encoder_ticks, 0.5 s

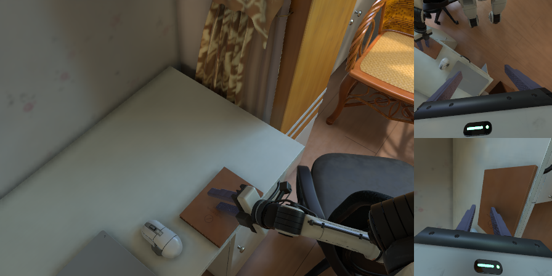R joints -35 2 28 128 -9 -49 -56, 311 -522 798, 57 -57 -59, -41 42 -81, 44. L joints 132 -7 -105 57 135 -97 62, 434 -69 1192, 0 0 -100, 0 100 0, 128. Torso joints 375. Camera 387 -19 1777, -6 -59 -80, -100 10 0
1649,2073,2371,3501,1947,1496,1407,44,3545,1967,854,2699,3585,940,2751,128,375

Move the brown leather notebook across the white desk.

1575,2027,2352,3573,1932,1503,1406,46,3546,1967,854,2700,3585,940,2751,128,375
